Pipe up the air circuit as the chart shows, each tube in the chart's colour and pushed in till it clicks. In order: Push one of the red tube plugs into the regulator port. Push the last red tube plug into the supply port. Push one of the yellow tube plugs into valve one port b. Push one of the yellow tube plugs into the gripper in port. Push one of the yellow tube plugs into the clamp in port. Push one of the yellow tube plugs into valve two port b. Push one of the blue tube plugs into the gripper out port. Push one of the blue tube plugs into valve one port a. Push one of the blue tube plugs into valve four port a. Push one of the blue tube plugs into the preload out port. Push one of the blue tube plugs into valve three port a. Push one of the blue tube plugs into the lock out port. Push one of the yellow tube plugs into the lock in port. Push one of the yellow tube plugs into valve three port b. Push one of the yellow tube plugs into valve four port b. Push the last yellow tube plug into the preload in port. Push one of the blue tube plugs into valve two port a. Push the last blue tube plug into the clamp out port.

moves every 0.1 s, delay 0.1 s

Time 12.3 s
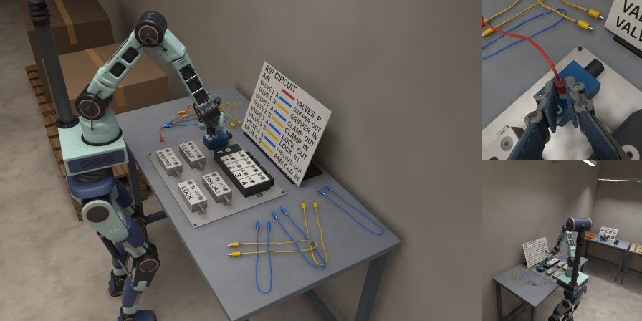C538 R475772651502573568600499497013e431644603

R500511499
R500511499
R500512499
R500512500
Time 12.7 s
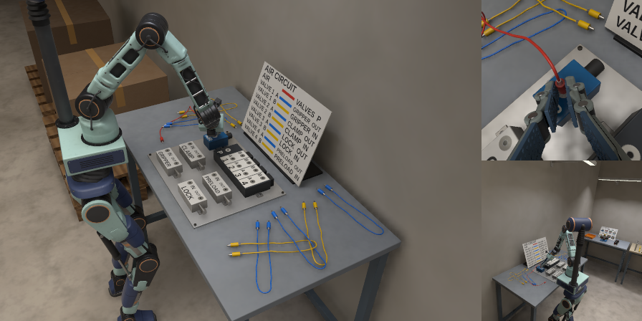C538 R475774651502573568600500498013e432645602

R500508501
R500508502
R500508503
R500507503
R500505503
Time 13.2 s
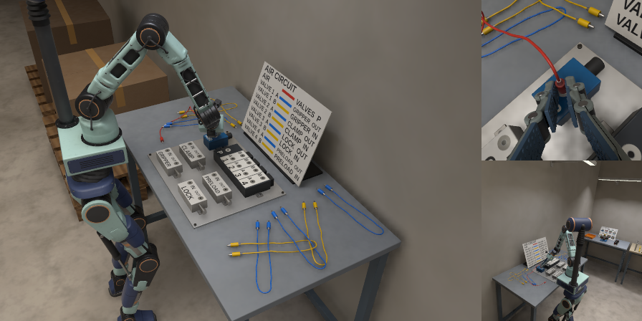C538 R475774651502573568600500497013e432645602

R500502502
R500500502
R500499502
hold
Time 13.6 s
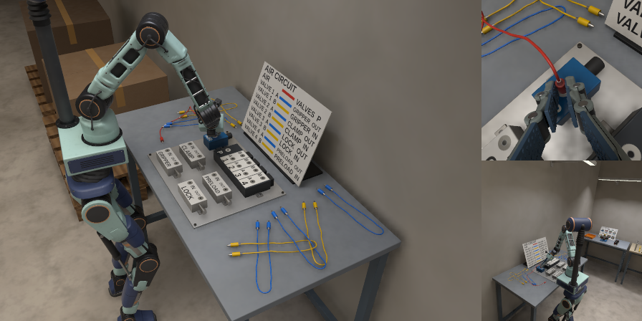C538 R475774651502575567600500497013e431645603

hold
R500499502500499500510
hold
hold
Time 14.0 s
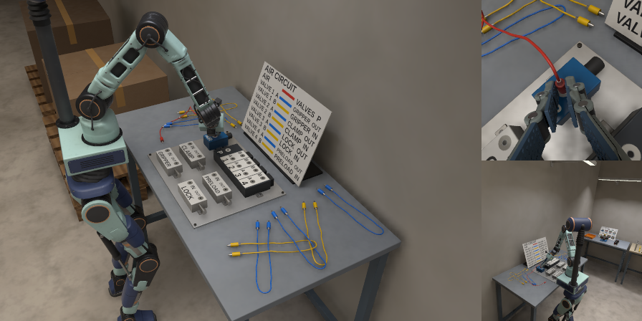C538 R475773652501575566600500498017e431644604

hold
R500495495
R500485486
R500478479
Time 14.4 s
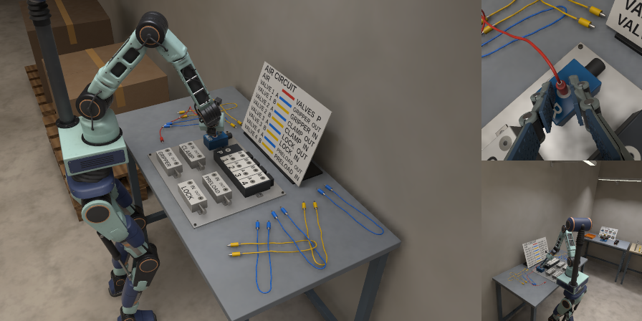C538 R475771649501575566600500498023e429643603

R499476477
R501474482
R505469489499500501500
R505464504494498501500
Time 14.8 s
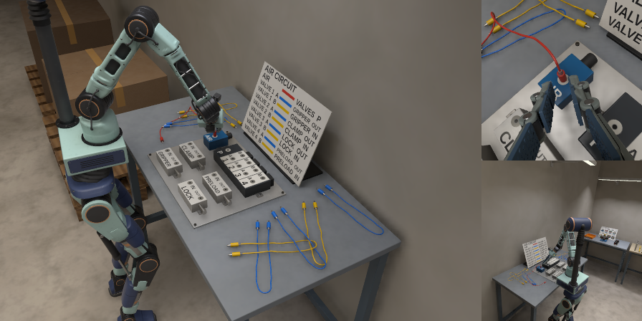C538 R476759641502575566600500498023e420637602

R502461525488496500500
R494464541483495500504
R482473547480495500500
R472482547477494499506
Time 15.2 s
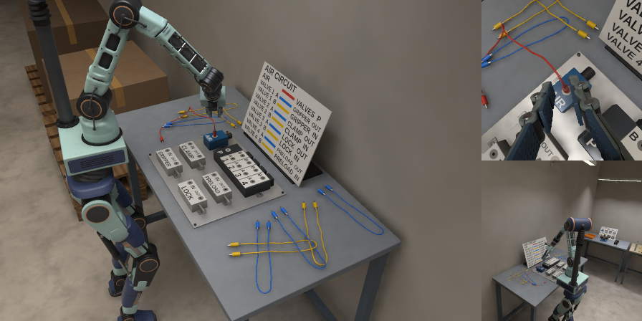C538 R474745653498586550600500503025e405629613

R464490544476494498500
R459496541475493498500
R455502536474493497500
R453508531474494496500
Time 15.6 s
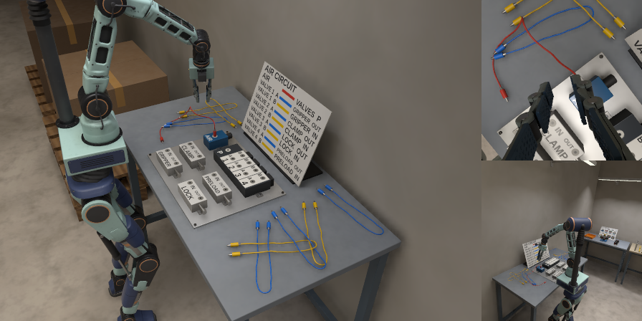C538 R456741673498599511599500514029e395626623

R450513527474494496500
R449517523475494495500
R449522518476493495500
R450527512478494495500e495518548
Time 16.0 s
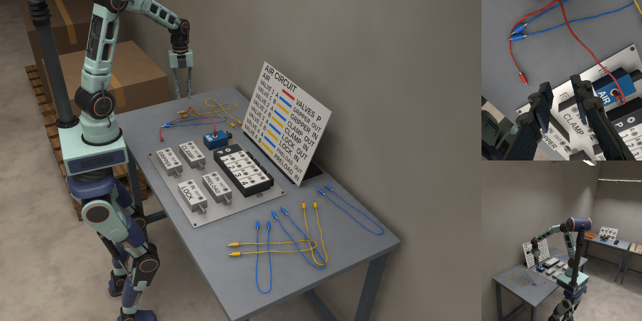C538 R434748684507596474597500524029e394630639

R451533507480495495500
R455538503484496495500
R463539498489497497500
R472538494493498499500
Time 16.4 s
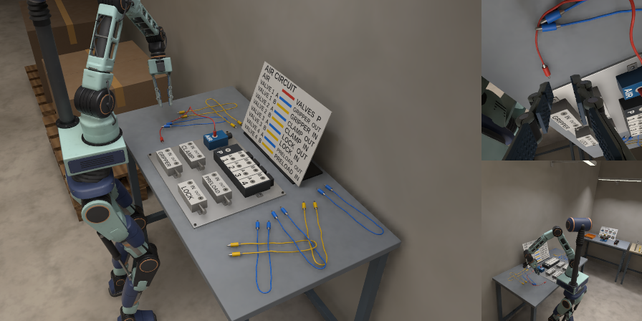C538 R414764686516586452595499530029e390640660

R481535494
R490524496
R496511497
hold
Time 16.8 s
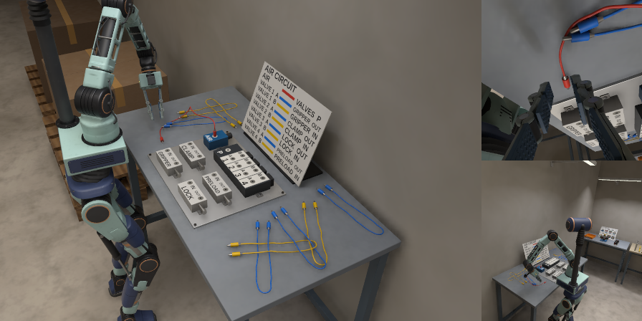C538 R409775684517585449595500531029e390646666

hold
R501500501500500500500
hold
R500500500
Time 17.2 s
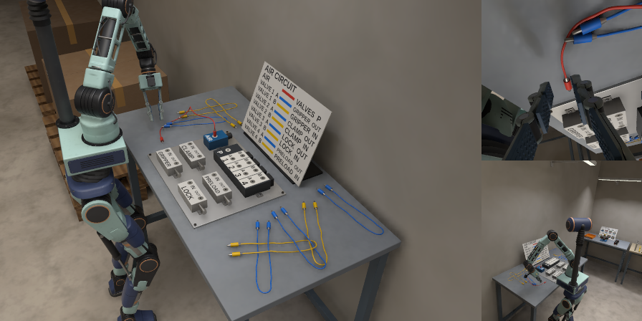C538 R409775684516585450595500531029e390646666

hold
hold
R500500499
hold
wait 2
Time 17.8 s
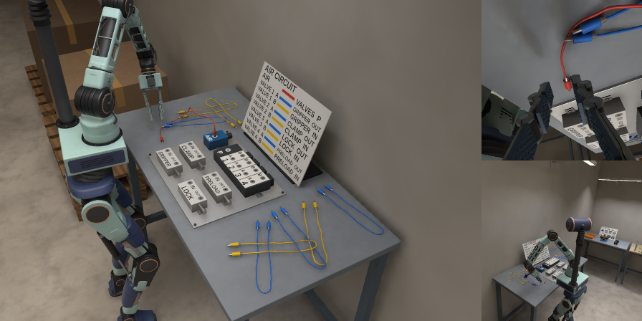C538 R409775683516585450595500531029e390645666

R504504490495500498500
R508508480490500497500
R510513476485500496500
R510515477484501495500
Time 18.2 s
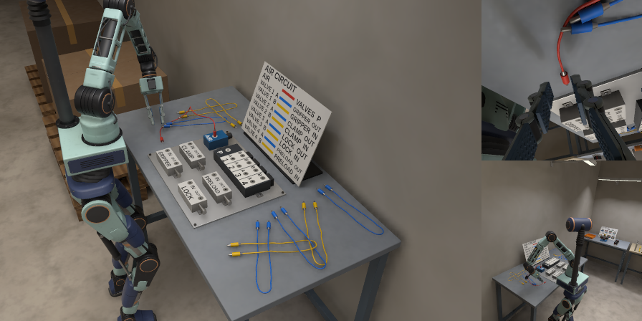C538 R412778677519577439595501531029e391651671

R509518479485501495500
R507519482489500496500
R505518486494500497500
R503515492
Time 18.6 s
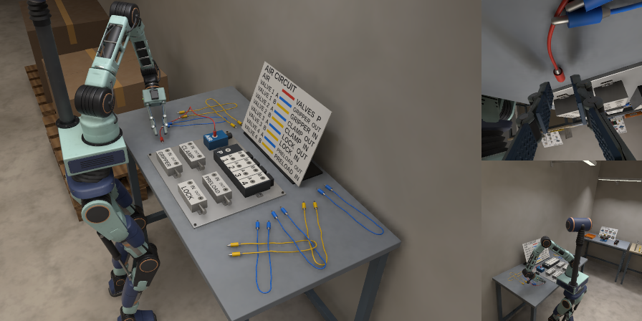C538 R415787669523564427596500530029e392662681

R501511496
R500508499
R500504500
hold
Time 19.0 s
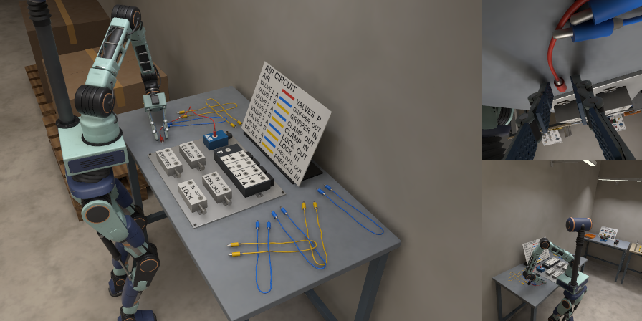C538 R415789668523564427595500530029e392665682

hold
R500503500500500501490
R500503500501500501490
R500503500501500500490
R498503500501500500477
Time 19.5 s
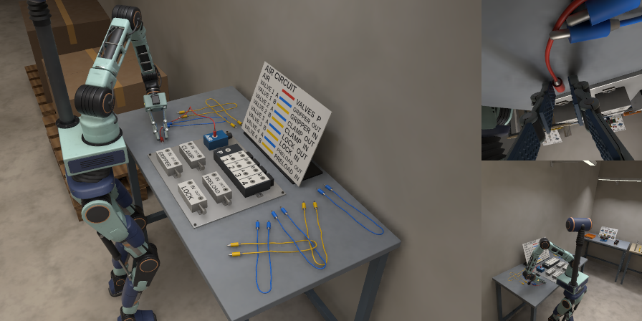C538 R416789668523564427595499530017e392665682

hold
R500502501
hold
hold
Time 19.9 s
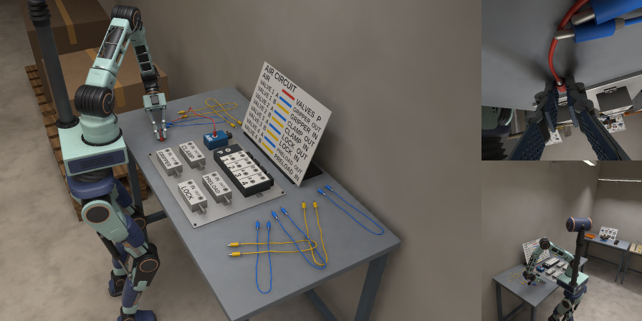C538 R415789668523564427595500530013e392665682

R501491501502501501500
R503472499504502502500
R508455493509505503500
R516449487516509504500
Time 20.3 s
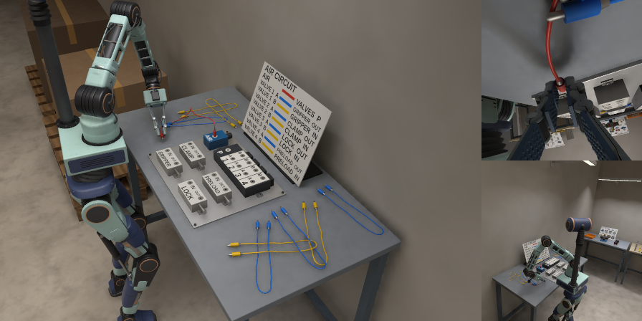C538 R417778667519570431596500527013e393653673

R524453481521512505500
R531460477524514504500
R535468475526515503500
R537474473527516502500
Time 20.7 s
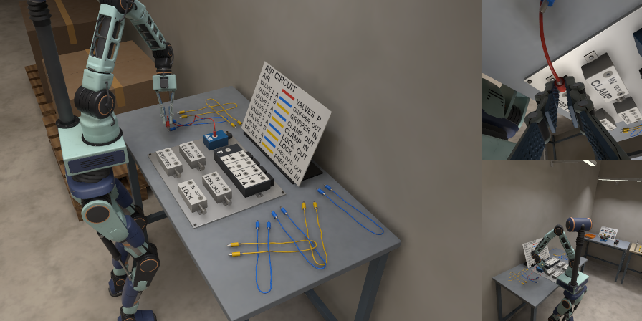C538 R432759656502593463600500504013e394631640

R539480472528516500500
R539484472528516498500
R541487472528515496500
R542490471528515495500
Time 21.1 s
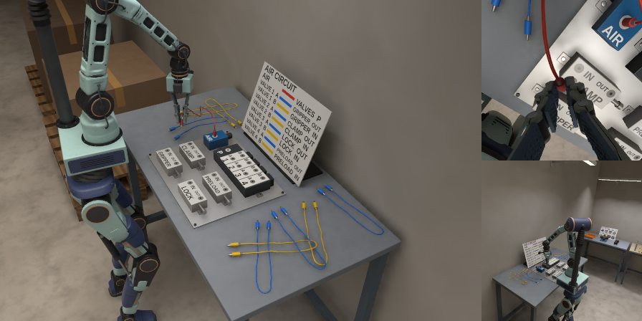C538 R446753645499600499599500483013e388624618

R545493471528515493500
R546496471527515491500
R547500471524515490500
R550506470523514489500
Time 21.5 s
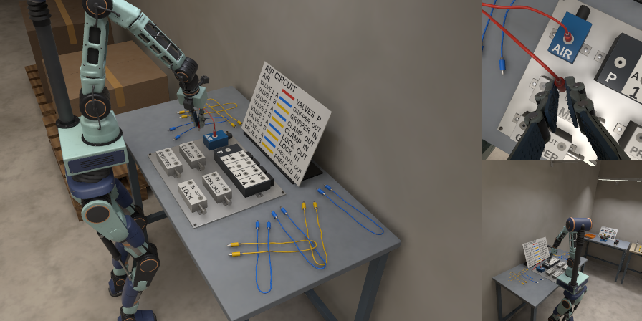C538 R469752630517590540591501459013e394625611

R548515475520512489500
R544525483516510490500e556523485
R533530495509506493500
R521531507504503497500
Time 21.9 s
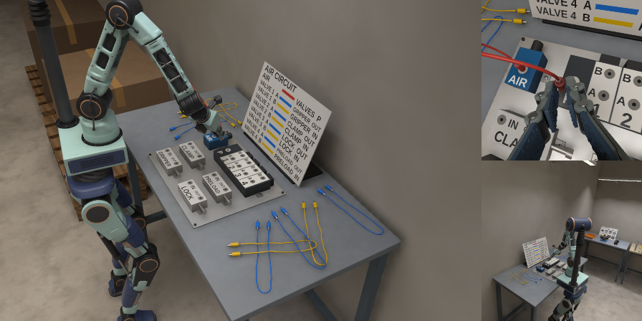C538 R486762624533577554585500448013e416634604

R509523511
R502511508
hold
R499500503
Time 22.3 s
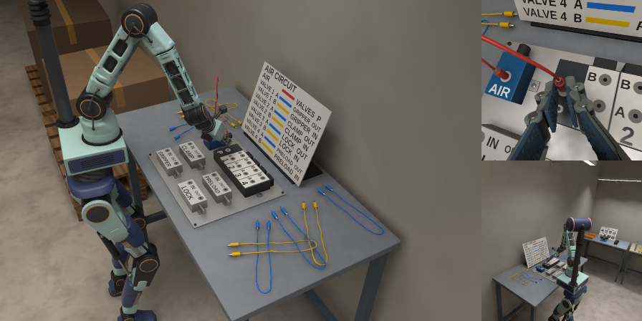C538 R487767626534577554585500447013e421637604

hold
hold
hold
R500501502
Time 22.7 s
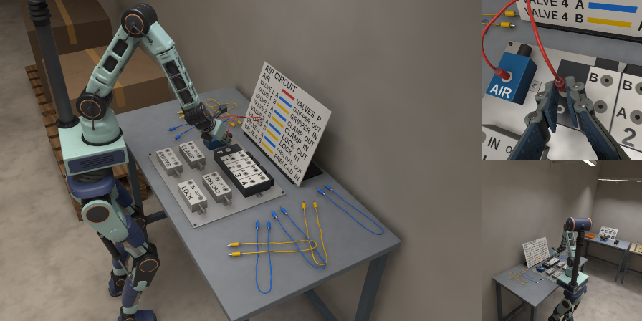C538 R487767626533577554585500448013e421637604

hold
R500500501
hold
hold
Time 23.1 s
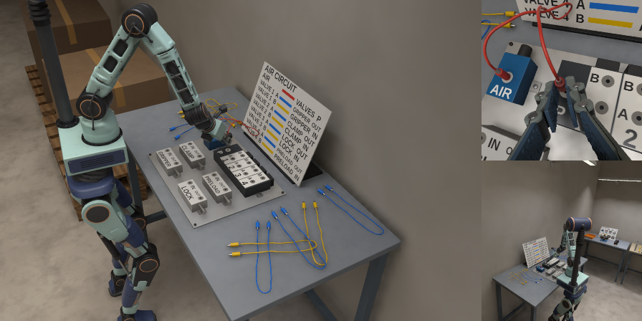C538 R487767627533577554585500448013e422637604

hold
hold
R500501500
R501505500
R502509501
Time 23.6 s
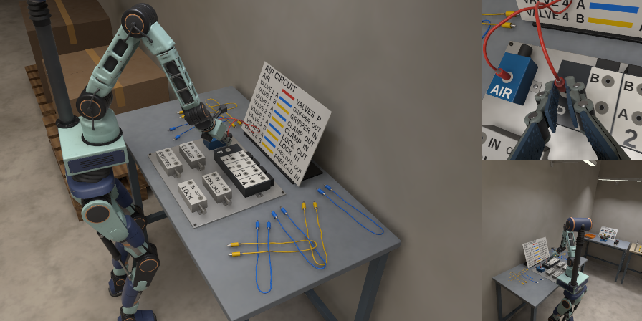C538 R487767627533577554585500448013e422638604

R501509501
R500508500
R500506500
R500505500
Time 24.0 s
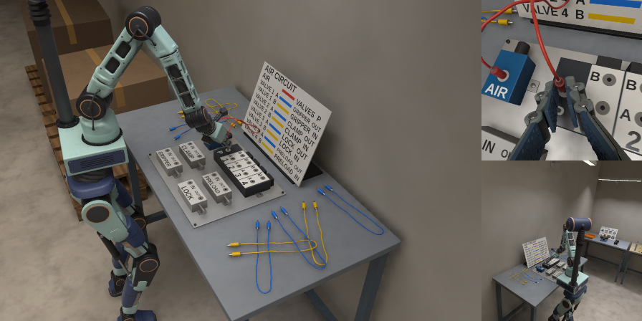C538 R487771627533577554585500448013e425640604

R500505500
R499504500
R500503500
hold
